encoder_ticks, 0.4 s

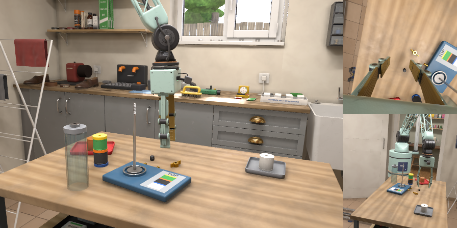R joints 2 48 102 -2 27 21, 835 -33 928, 5 -2 -100, -37 -93 0, 76. Torso joints 220. Base. Camera 689 -975 1220, 16 96 -21, 99 -16 3
2070,2594,3207,2024,2358,2291,76,220,0,0,2048

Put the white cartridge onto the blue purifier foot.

2094,2647,3062,2014,2413,2257,76,220,0,0,2048
